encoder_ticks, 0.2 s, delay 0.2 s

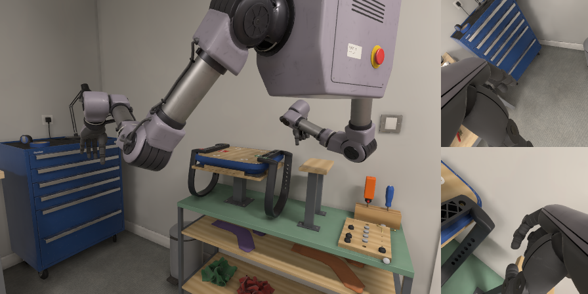R joints 3 25 111 -13 -92 58, 450 -483 1070, 4 -11 -99, 53 -84 11, 11, tips 16 28 109, 22 65 110, 5 43 74, -11 40 66, -27 38 59. L joints 24 24 90 24 -77 0, 592 425 1066, 0 0 -100, -100 0 0, 96, tips 15 12 123, 26 -105 124, 5 -106 125, -16 -106 122, -40 -102 103. Torso joints 613. Base. Camera -362 527 1263, 82 -54 -17, -54 -84 2
2082,2331,3312,1902,996,2704,11,16,28,109,22,65,110,5,43,74,-11,40,66,-27,38,59,2319,2326,3074,2327,1172,2050,96,15,12,123,26,-105,124,5,-106,125,-16,-106,122,-40,-102,103,613,0,0,2048

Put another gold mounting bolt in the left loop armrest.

1860,2457,3445,1897,964,2877,11,16,28,109,22,65,110,5,43,74,-11,40,66,-27,38,59,2318,2326,3075,2326,1173,2050,96,15,12,123,26,-105,124,5,-106,125,-16,-106,122,-40,-102,103,613,0,0,2048
